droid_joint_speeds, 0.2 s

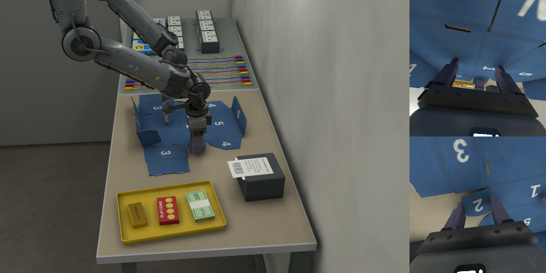R joints 0 -2 -9 62 -5 -62 10, 372 -149 23, -1 8 -100, -6 100 8, 56. L joints 5 -2 -7 43 -45 -32 -50, 333 9 21, 3 -62 -78, 100 5 0, 84. Torso joints 701. Base. Camera 254 -1438 913, 9 83 -56, 99 -11 0

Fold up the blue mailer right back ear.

[-0.13, 0.00, -0.05, 0.35, 0.03, -0.22, 0.03, 0.42, 0.00, -0.01, 0.00, 0.00, 0.00, 0.00, 0.00, 0.10, -0.001, 0.000, 0.000, 0.00]
